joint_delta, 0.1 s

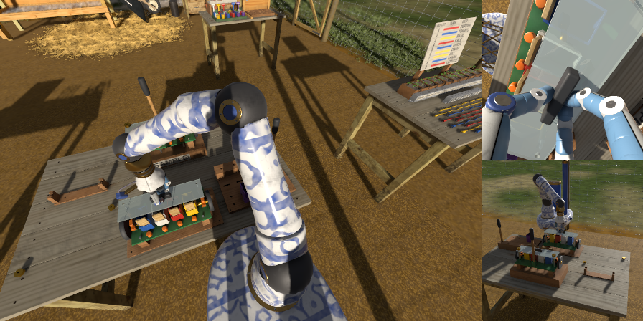R joints 2 37 52 103 -35 58 69, 432 269 183, 1 0 -100, 100 -8 1, 6, tips 0 -18 146, 7 5 143, -3 5 145. Torso joints 585. Base. Camera 12 123 785, 60 -23 -77, -36 -93 0

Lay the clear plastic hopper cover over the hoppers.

R501500502500505502501521t500528483i472483474m529478470 B500500500
